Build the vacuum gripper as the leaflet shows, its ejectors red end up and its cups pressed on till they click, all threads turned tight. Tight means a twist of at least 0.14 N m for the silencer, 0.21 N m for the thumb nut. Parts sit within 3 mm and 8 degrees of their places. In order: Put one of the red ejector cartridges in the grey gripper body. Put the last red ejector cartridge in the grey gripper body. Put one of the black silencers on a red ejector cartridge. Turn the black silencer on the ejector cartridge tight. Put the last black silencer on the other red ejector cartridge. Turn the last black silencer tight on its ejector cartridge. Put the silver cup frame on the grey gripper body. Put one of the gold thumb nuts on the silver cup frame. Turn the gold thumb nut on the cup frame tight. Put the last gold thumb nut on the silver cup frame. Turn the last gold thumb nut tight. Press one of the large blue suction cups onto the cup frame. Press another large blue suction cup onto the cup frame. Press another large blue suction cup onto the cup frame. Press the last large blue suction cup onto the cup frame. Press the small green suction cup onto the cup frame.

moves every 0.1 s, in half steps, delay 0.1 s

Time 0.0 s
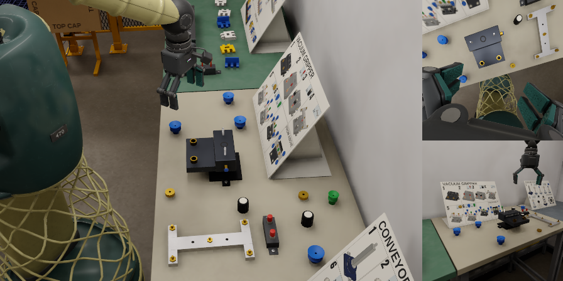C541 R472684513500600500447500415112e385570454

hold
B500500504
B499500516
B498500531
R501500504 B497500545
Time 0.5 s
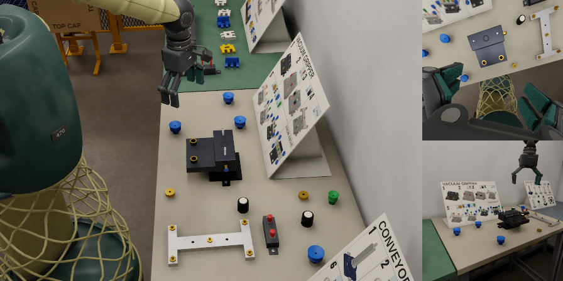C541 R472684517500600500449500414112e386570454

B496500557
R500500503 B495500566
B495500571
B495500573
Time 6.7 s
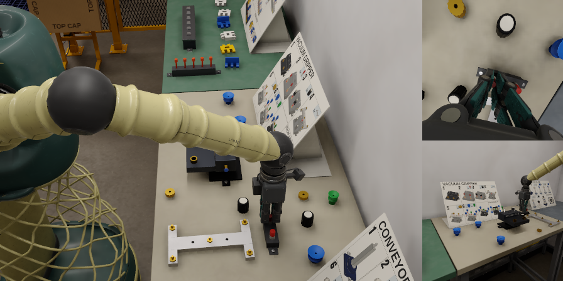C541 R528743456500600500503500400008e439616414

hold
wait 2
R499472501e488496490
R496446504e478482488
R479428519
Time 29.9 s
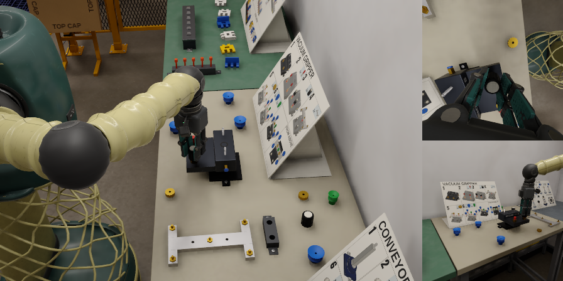C541 R477727505500600500412500547028e436632398

R499510501
R500500500
hold
hold
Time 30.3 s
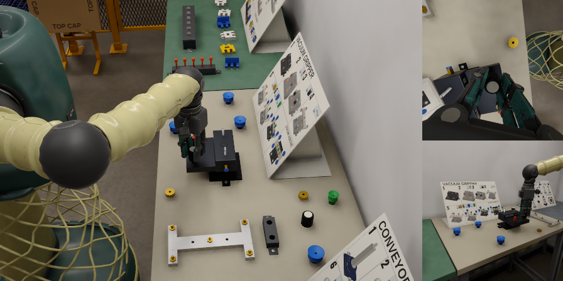C541 R477727505500600500412500547028e436632399

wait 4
R499500501
hold
R500502500
R503502500
R501500501
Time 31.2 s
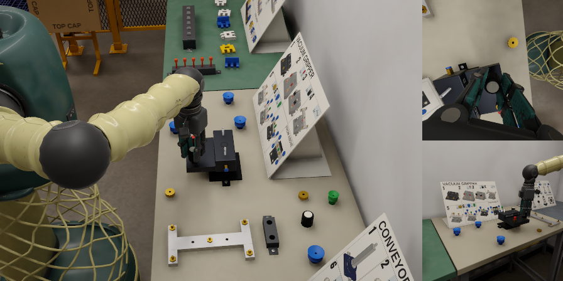C541 R476728505500600500412500547028e436632398

R501500504
R500500503
R499500501
R499500499
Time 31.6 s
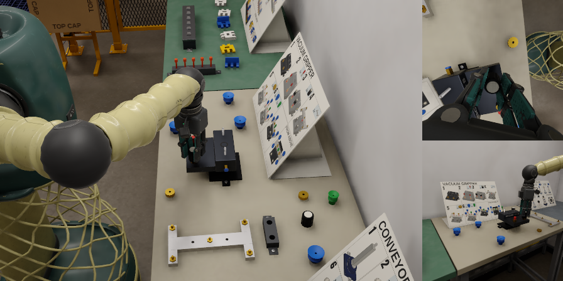C541 R476728505499600500412500547028e436632399

hold
R500504500
R501508501
R501510501
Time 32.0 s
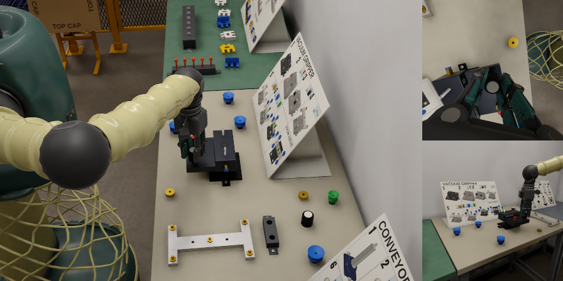C541 R476728505500600500412500547028e436632399

R501510501
hold
hold
R500508500500542500500e501496504
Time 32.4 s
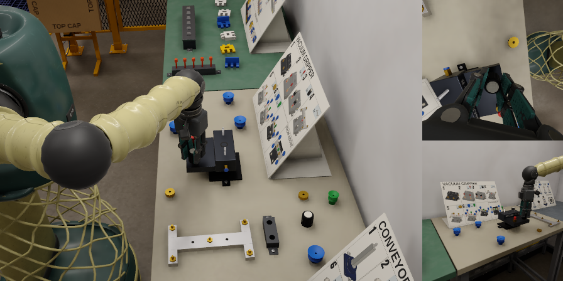C541 R476729505499600500412499547028e436633399

R500508500500586500500e498482510
R500508500500602500500e498478513
R500508500500604500500e497476514
R500508500500606500500e498476515
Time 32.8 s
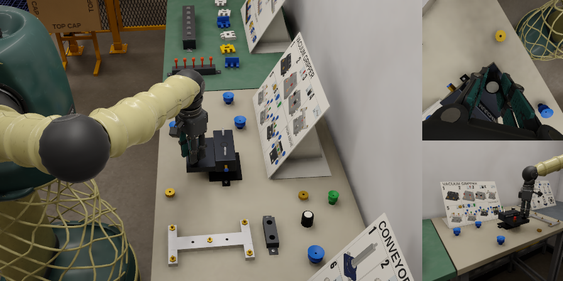C541 R476729505500600500444500583028e436630400

R501508501500608500500e496474517
R501508501500608500500e496472517
R500508500500608500500e496470520
R500508500500610500500e495466521
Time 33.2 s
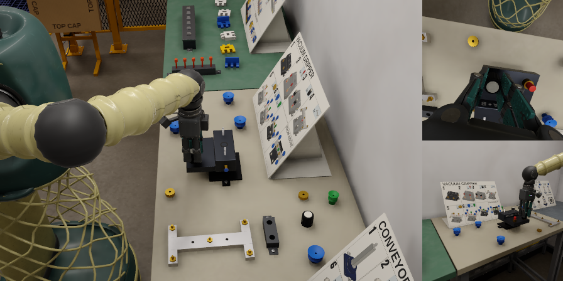C541 R476729505500600500520500598028e435623404

R500508500500610500500e495466524
R500508500500610500500e495466524
R500508500500610500500e495462527
R501508501500608500500e493460531
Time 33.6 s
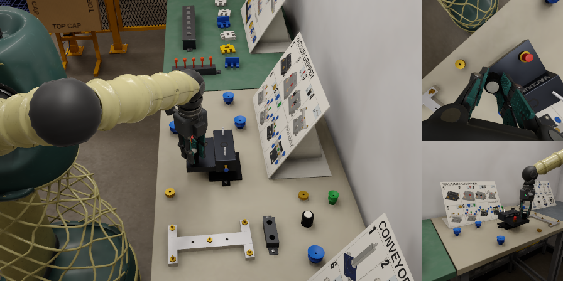C541 R476729505500600500584501554028e433616408

R500508500500608500500e493460534
R500508500500610500500e490456536
R500508500500612500500e490454542
R499508501500614500500e489450548
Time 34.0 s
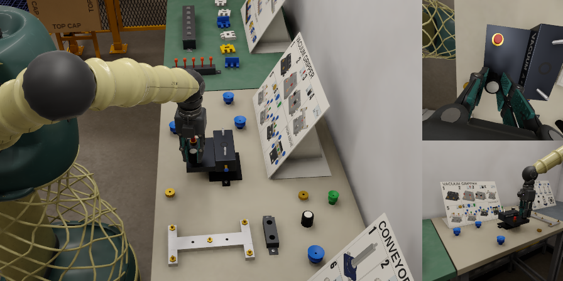C541 R476729505500600500599500486028e431607415

R499508501500616500500e489448553
R499508501500614500500e487446560
R499508501500614500500e484446566
R499508501500614500500e484446574
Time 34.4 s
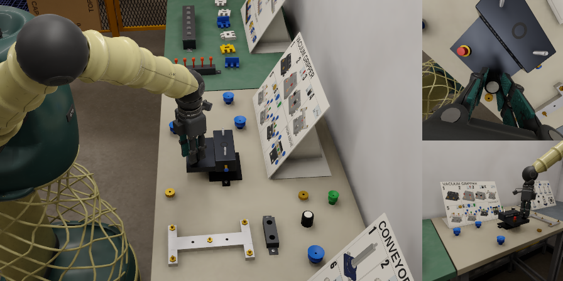C541 R477729505500600500547500412028e428596426

R499508501501616501500e482446579
R499508501501616501500e481448586
R499508501500614500500e480452591
R499508501500614500500e480456594
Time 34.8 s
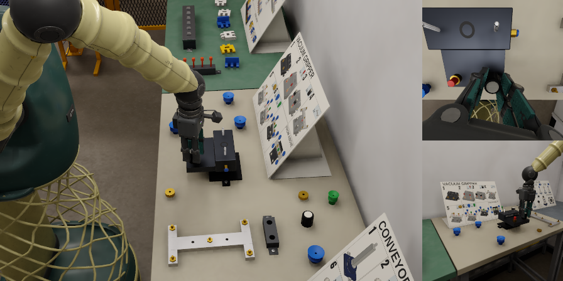C541 R477729505499600500465500406028e424584442

R499508501500616500500e482460598
R499508501500616500500e483464603
R499506501500614500500e483470603
R499506501499614501500
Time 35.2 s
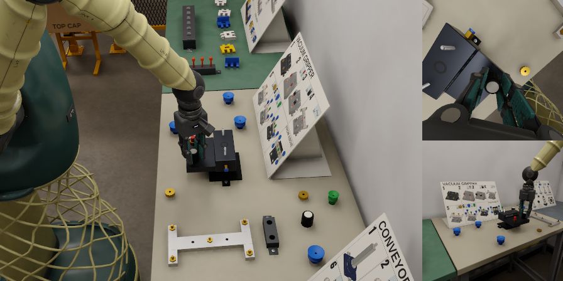C541 R477729505499600500411500454028e419575461

R499506501499614501500e483484600
R499506501499604501500
R500506500499564501500
R500506500499524501500
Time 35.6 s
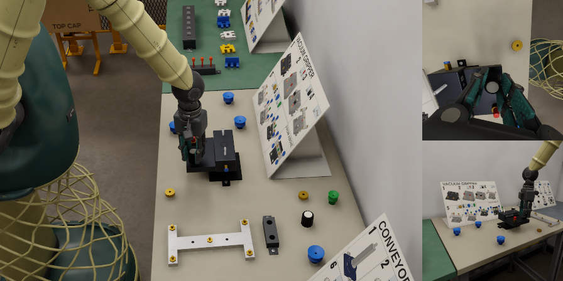C541 R477729505500600501410500543028e415571481

hold
hold
R500500500500500500500
hold
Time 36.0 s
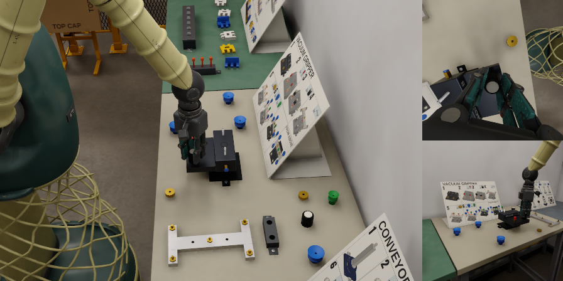C541 R477729505500600500414500552028e415571484

hold
hold
R500500500500500500510
hold
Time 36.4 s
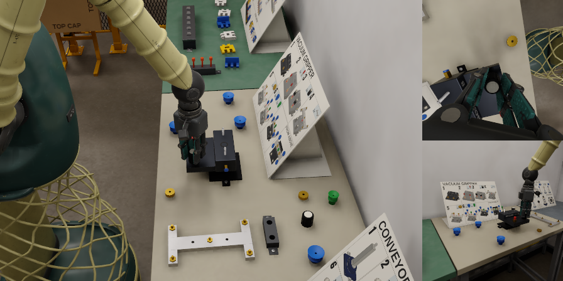C541 R477729505500600500414500552028e414571484

hold
hold
R500500500500496500500
R499504501500458500500
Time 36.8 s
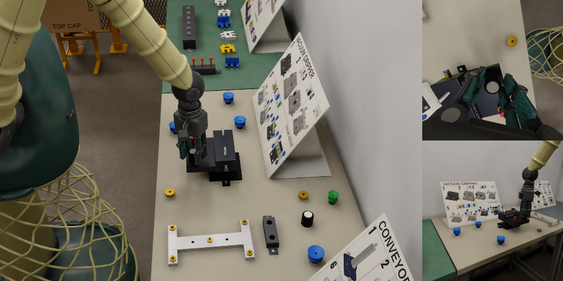C541 R477729505500600500414500552038e414570483

R499506501500414500500e520512436
R500504500500392500500
R501502499500386500500e522522406
R500500503500386500500
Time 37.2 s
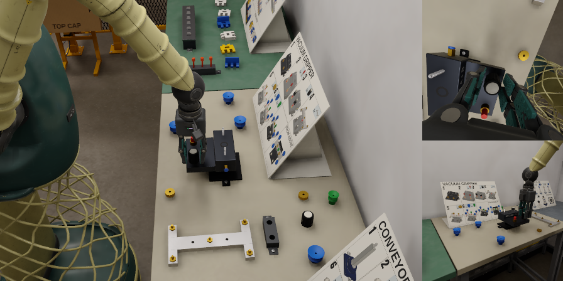C541 R477730505500600500400500491038e417572472

R500500503500388500500e523534403
R500500500500388500500
R500500500500388500500e523544403
R500500500500388500500
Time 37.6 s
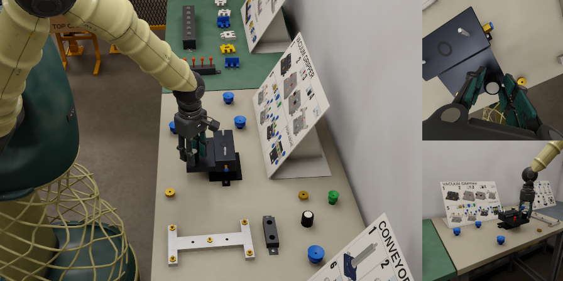C541 R477730505499600500441500419038e422579452

R501500501500388500500e522552412
R500500503500388500500
R499502501500388500500e522558423
R500502500500388500500
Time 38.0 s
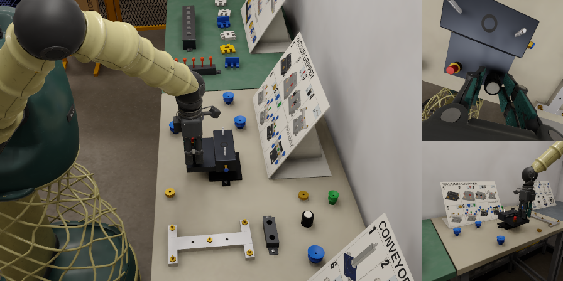C541 R477730505499600500521500402038e427590433

R500500500500388500500e517556436
R500500500500386500500
R499500501500386500500e515554448
R499500501500390500500
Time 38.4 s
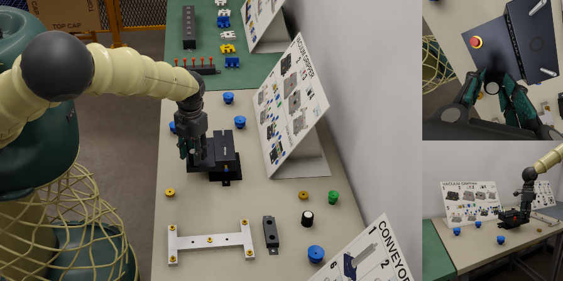C541 R476730505499600500587500451038e430602420

R500502500500392500500e512546462
R500502500500392500500
R501500501500392500500e511544468
R500500503500392500500
